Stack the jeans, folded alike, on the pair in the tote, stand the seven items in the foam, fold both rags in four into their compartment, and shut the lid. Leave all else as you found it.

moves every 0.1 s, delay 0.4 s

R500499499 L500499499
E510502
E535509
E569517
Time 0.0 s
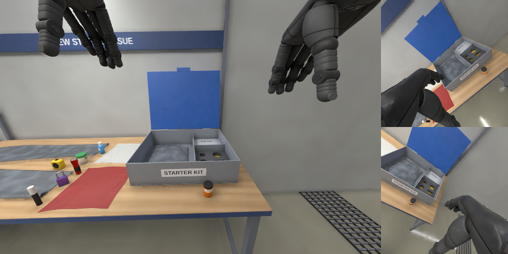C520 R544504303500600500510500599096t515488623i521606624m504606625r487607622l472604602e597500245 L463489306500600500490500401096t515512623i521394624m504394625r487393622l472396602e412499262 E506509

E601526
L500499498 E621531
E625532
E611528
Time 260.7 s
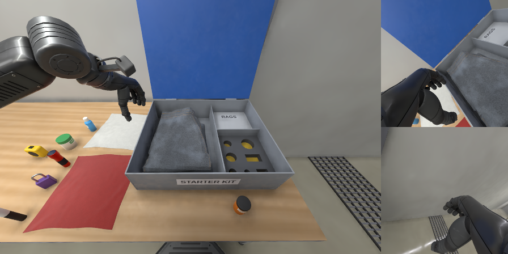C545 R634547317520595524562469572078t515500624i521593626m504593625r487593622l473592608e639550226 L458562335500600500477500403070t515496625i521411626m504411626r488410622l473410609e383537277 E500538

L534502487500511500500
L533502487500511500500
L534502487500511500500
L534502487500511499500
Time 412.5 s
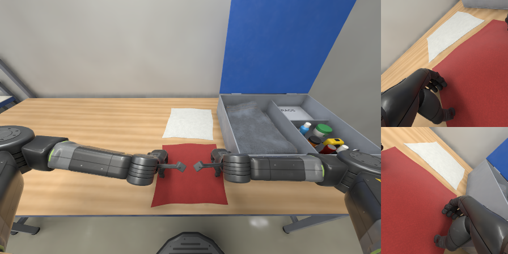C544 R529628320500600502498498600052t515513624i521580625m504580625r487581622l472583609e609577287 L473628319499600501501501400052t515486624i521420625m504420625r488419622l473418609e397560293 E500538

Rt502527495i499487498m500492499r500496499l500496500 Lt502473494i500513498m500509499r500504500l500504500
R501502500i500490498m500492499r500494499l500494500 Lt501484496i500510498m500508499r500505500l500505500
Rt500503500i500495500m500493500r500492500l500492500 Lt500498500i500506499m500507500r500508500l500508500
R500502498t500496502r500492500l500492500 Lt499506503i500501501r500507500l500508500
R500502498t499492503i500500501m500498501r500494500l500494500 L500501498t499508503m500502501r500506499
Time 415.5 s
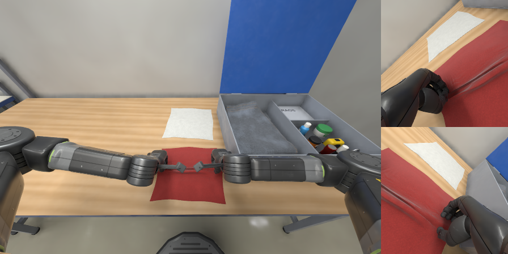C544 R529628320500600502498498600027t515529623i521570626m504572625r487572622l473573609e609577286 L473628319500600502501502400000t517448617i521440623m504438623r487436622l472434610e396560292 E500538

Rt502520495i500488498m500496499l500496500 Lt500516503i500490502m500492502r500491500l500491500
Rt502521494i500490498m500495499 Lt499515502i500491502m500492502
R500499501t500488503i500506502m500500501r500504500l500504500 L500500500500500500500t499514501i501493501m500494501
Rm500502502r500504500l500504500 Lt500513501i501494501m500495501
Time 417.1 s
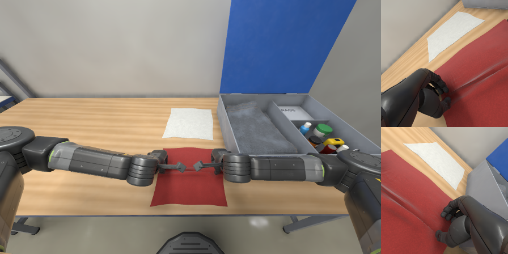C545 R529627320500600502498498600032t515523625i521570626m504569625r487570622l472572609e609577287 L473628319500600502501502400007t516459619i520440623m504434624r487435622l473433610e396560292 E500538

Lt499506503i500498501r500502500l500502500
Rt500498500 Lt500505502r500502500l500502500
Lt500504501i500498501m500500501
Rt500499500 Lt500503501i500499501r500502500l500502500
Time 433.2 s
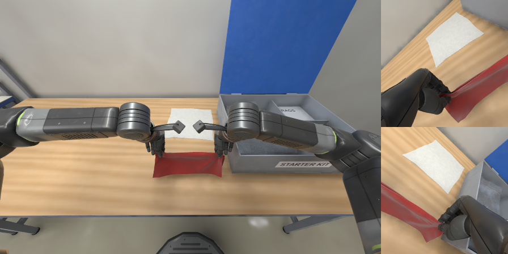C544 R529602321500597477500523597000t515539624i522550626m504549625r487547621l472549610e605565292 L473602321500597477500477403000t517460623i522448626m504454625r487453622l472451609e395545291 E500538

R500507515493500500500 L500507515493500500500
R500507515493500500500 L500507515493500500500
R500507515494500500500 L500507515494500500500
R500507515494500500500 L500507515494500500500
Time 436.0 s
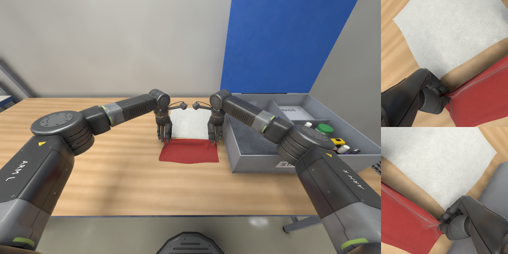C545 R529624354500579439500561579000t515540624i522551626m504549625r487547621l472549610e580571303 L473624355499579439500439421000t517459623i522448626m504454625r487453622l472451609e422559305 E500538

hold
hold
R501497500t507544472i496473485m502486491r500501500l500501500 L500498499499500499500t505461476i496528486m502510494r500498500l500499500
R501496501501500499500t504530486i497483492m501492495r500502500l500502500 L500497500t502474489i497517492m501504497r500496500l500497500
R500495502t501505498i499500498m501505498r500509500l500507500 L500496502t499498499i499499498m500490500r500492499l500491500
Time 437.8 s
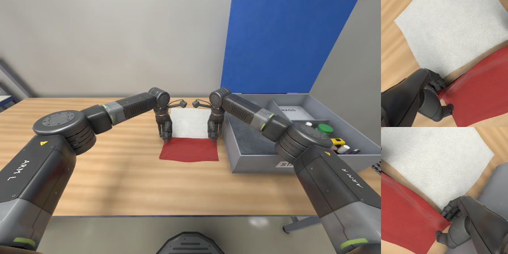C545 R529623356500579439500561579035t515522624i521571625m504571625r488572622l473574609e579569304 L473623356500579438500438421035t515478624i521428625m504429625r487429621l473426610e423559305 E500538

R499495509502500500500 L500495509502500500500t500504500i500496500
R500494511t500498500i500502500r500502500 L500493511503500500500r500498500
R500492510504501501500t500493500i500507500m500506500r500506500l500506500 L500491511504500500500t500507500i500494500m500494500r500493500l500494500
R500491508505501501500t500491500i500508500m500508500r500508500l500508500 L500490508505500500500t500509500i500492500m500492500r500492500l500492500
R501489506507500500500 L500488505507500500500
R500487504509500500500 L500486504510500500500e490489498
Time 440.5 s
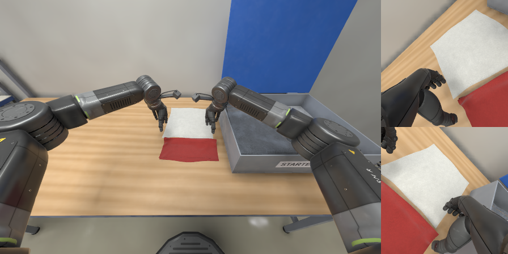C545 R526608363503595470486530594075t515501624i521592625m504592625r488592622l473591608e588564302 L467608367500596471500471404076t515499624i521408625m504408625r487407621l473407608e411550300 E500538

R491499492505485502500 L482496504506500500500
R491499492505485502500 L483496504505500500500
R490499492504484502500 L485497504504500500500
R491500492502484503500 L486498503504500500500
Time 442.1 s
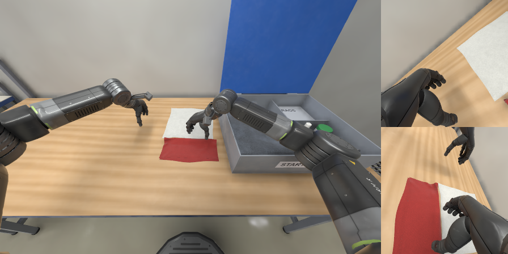C545 R510611353505600496414506551075t515501624i521592625m504592625r488592622l473592608e592572299 L441605376500600496500496400076t515499624i521408625m504408625r487407621l473407608e393551289 E500538

R491511492501484503500 L484499505502500500500
R492514493501485502500 L484498505
R493515493500487502500 L485499504502500500500
R494513494500488502500 L487498504
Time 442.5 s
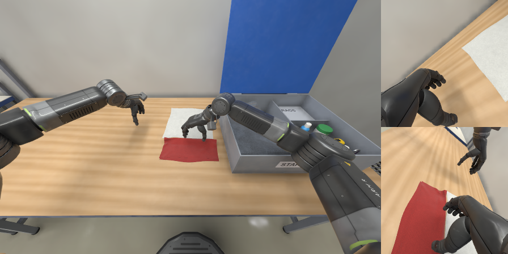C545 R506613350501600499405502531075t515501624i521592625m504592625r488592622l473592608e591574299 L435604378500600500500500400076t515499624i521408625m504408625r487407621l473407608e391551287 E500538

R496510496500491501500 L490499503
R497507496500494501500 L494499502
L498499500
hold
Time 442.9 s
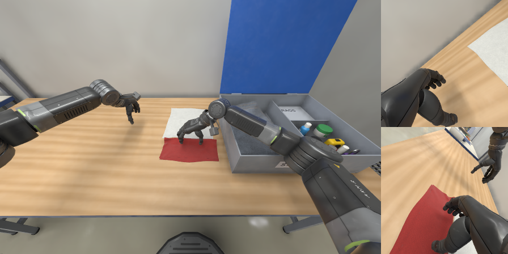C545 R502619347498600500401498510075t515501624i521592625m504592625r488592622l473592608e587578299 L428604381501600502500502400076t515499624i521408625m504408625r487407621l473407608e389552286 E500538

hold
hold
hold
hold
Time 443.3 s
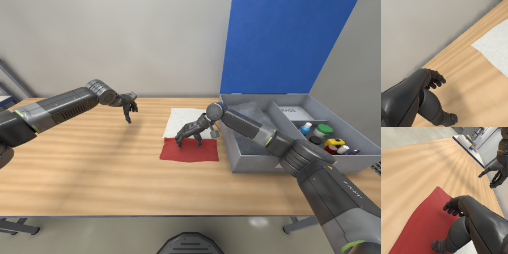C545 R501622346497600500400497500075t515501624i521592625m504592625r488592622l473592608e585581299 L425605382500600503500503400076t515499624i521408625m504408625r487407621l473407608e389552285 E500538

L502498499
hold
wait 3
Re503489503
Re505479506
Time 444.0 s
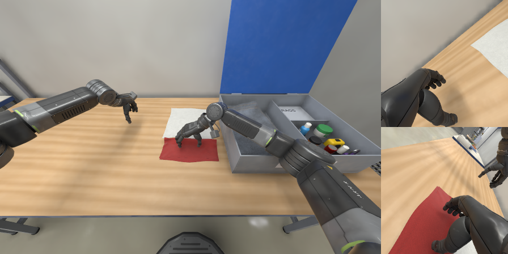C545 R501622346497600500400497501075t515501624i521592625m504592625r488592622l473592608e585581299 L425605382500600503500503400076t515499624i521408625m504408625r487407621l473407608e389552285 E500538

R501498500501499500500e505473506
Re503475505
Re501475505
Re501476504
Re500479503
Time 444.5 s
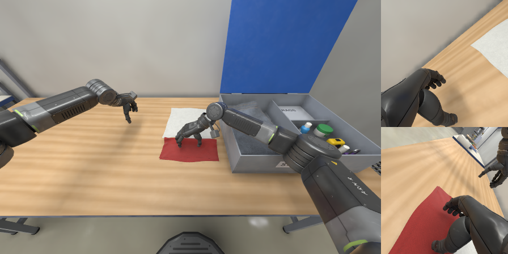C545 R501622346497600500400497501075t515501624i521592625m504592625r488592622l473592608e586576300 L425604382500600503500503400076t515499624i521408625m504408625r487407621l473407608e389552285 E500538

hold
R501499499
hold
hold
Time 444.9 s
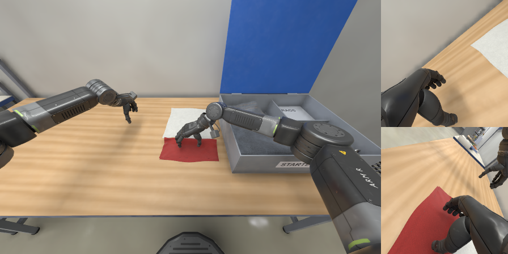C545 R501622346497600500400497500075t515501624i521592625m504592625r488592622l473592608e587566302 L425604382500600503500503400076t515499624i521408625m504408625r487407621l473407608e389552285 E500538

R501501499500501500500
R502503499500502500500
R502505499500502500500
R502505499500502500500
R502505499500502500500
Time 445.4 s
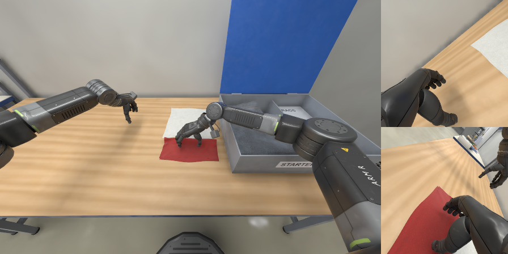C545 R501622346497600500400497500075t515501624i521592625m504592625r488592622l473592608e587563302 L425604382500600503500503400076t515499624i521408625m504408625r487407621l473407608e389552285 E500538

R502504499500502500500
hold
hold
hold
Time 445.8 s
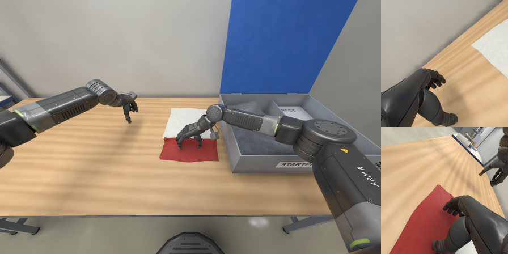C545 R501624346497600500400497503075t515501624i521592625m504592625r488592622l473592608e588564302 L425604382500600503500503400076t515499624i521408625m504408625r487407621l473407608e389552285 E500538

R501499499
R501501499
R500503499
R500503499
R500503499
R501503499
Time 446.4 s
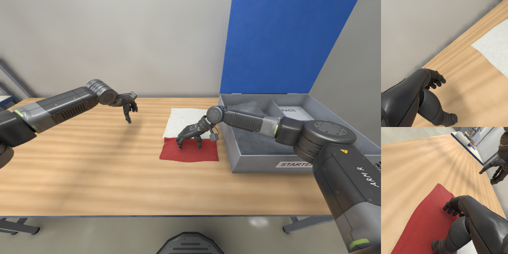C545 R501625346497600500400497504075t515501624i521592625m504592625r488592622l473592608e588565302 L425604382500600503500503400076t515499624i521408625m504408625r487407621l473407608e389552285 E500538

R501503499
R501503499
R501504499
Rt500500501
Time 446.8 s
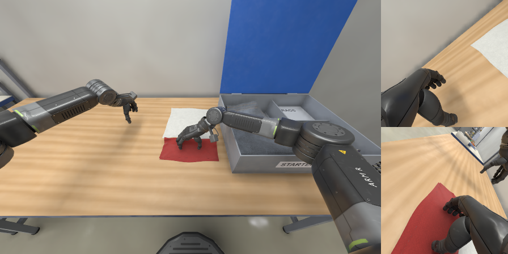C545 R501627346497600500400497504075t515501624i521592625m504592625r488592622l473592608e588566302 L425604382500600503500503400076t515499624i521408625m504408625r487407621l473407608e389552285 E500538

hold
Rt501501501
hold
Rt500502500
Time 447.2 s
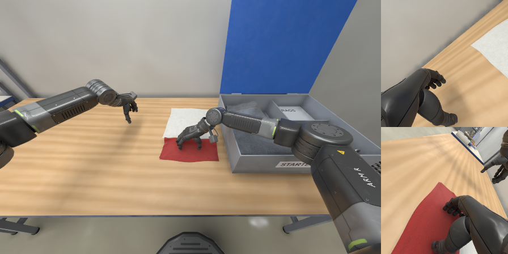C545 R501628346497600500400497504076t515501624i521592625m504592625r488592622l473592608e587566302 L425604382500600503500503400076t515499624i521408625m504408625r487407621l473407608e389552286 E500538

hold
Ri500497500m500497500r500497500l500496501
Rt500505500i500495500m500495500r500495500l500494501
hold
Ri500495500m500495500r500495500l499500499
Rt500506500i500495500m500495500r500495500
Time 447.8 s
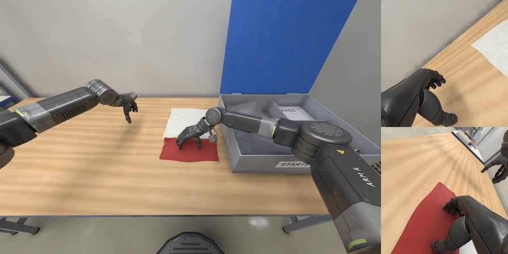C545 R501628346498600500400498504076t515501624i521592625m504592625r488592622l473592608e587566302 L425605382500600503500503400076t515499624i521408625m504408625r487407621l473407608e389552286 E500538

Rt500506500i500495500m500495500r500495500l499503498
Rt500507500i500495500m500495500r500495500l499508498
R501503498t500508500i500495500m500495500r500495500
Ri500495500m500495500r500495500
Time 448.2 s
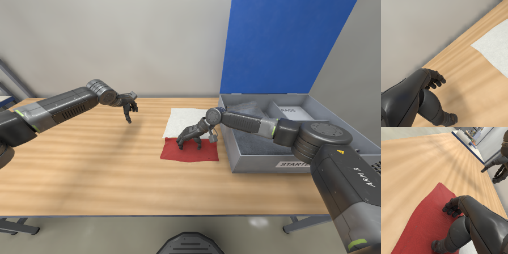C545 R501628346498600500400498504070t515501624i521586625m504587625r488586622l474583611e587566302 L425604382500600503500503400076t515499624i521408625m504408625r487407621l473407608e389552286 E500538

Rt500508501i500495500m500495500r500495500
Rt500508501i500495500m500495500r500495500
Ri500495500m500495500r500495500
Ri500495500m500495500r500495500
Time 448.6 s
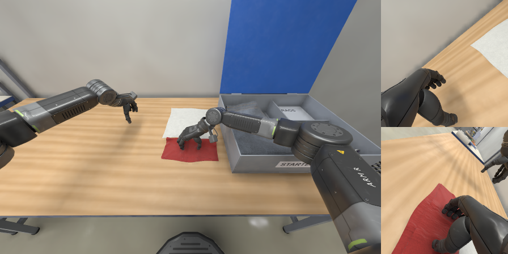C545 R501628346498600500400498504061t515504624i521580625m504581625r488580622l473589609e587566302 L425604382500600503500503400076t515499624i521408625m504408625r487407621l473407608e389552286 E500538

Ri500495500m500495500r500495500
Ri500495500m500495500r500495500
R501503499i500495500m500495500r500495500
Rt501501500i500494500m500495500r500495500
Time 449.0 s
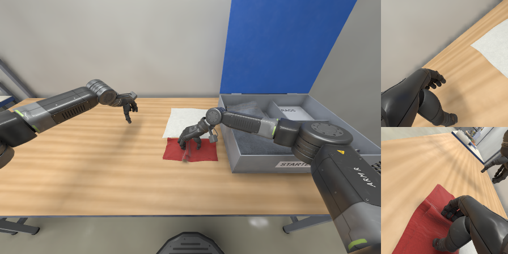C545 R501627346498600500400498504054t514506624i521575625m504576625r488575622l472590609e587566302 L425604382500600503500503400076t515499624i521408625m504408625r487407621l473407608e389552286 E500538

Ri500494500m500495500r500495500
Ri500494500m500495500r500495500
Ri500494500m500495500r500495500
Ri500494500m500495500r500495500
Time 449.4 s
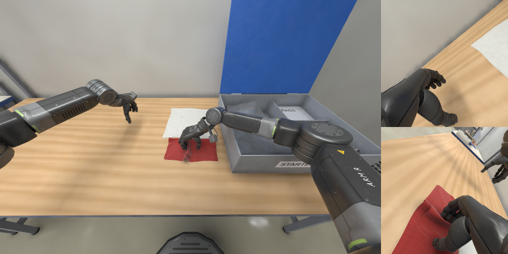C545 R501627346498600500400498504047t515507624i521568626m504569625r488568622l472590609e587566302 L425604382500600503500503400076t515499624i521408625m504408625r487407621l473407608e389552286 E500538

Ri500494500m500495500r500495500
Ri500493500m500495500r500495500
Ri500493499m500495500r500495500
R502504498i500493499m500495500r500495500
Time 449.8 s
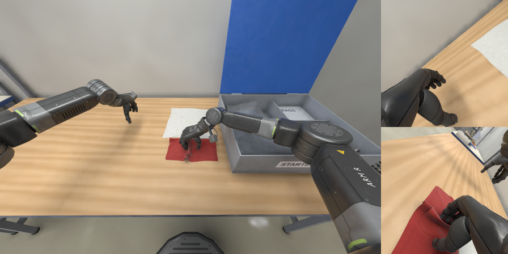C545 R501627346498600500400498504042t515505624i521561626m504563625r488562622l472590609e587566302 L425604382500600503500503400076t515499624i521408625m504408625r487407621l473407608e389552286 E500538

Ri500493499m500495500r500494500
Rm500495500r500494500
Ri500495499m500495500r500494500
Rm500495500
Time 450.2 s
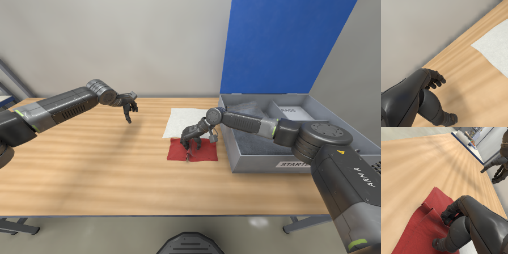C545 R501627346497600500400497504036t515505624i521555626m504558625r488556622l472590609e587566302 L425604382500600503500503400076t515499624i521408625m504408625r487407621l473407608e389552286 E500538

Rm500495500
Rt502525498i498490496m501495498l500499500
Rt503545490i497482490m501491494
Rt506558479i496476485m501487492l500497501
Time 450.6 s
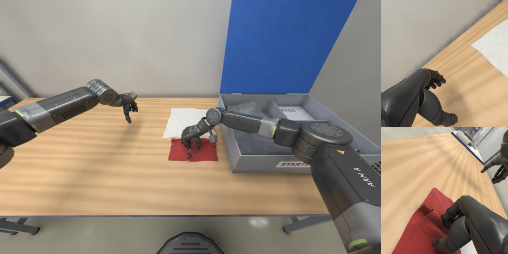C545 R501627346498600500400498504029t515506624i522548625m504551625r488549622l472590609e587566302 L425604382500600503500503400076t515499624i521408625m504408625r487407621l473407608e389552286 E500538

Rt505545479m501488494l500497501
R501502499i497481488m501491496
Rt505543479m501491495l500499500
Rt505545477
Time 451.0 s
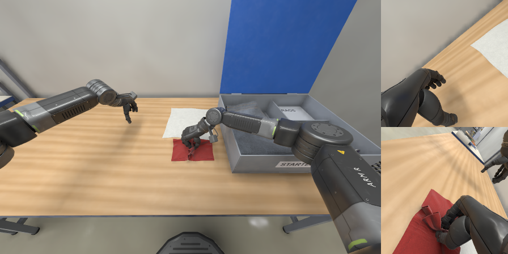C545 R501628346498600500400498504002t515524623i520540622m504543622r488547622l472589609e587566302 L425604382500600503500503400076t515499624i521408625m504408625r487407621l473407608e389552286 E500538

hold
Rt505545477i497480487l500499500
hold
R501501498
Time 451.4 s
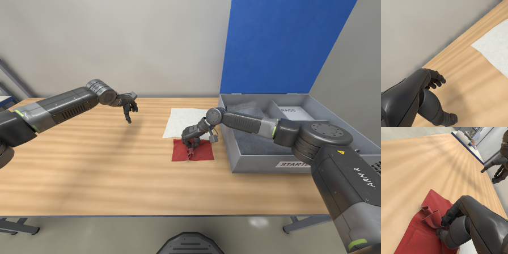C545 R501628346497600500400497504001t516526623i520541622m505542623r488547622l472586610e587566302 L425604382500600503500503400076t515499624i521408625m504408625r487407621l473407608e389552286 E500538

R501499498t505545477l500499500
R501495498
R501490498
R501485499500500500500
R501483499
R501482499
R501481499500500499500
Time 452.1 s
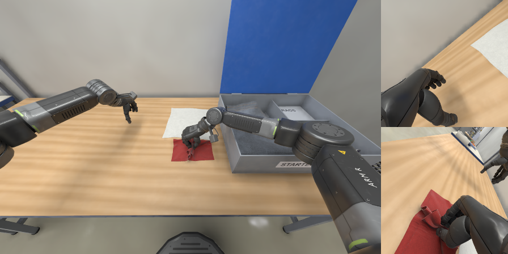C545 R501626346497600500400497504000t516527623i520543623m504543623r488547622l472584610e588566302 L425605382500600503500503400076t515499624i521408625m504408625r487407621l473407608e389552285 E500538

R501481499
R500481499
R500481499e499489501
R501481499e500488501
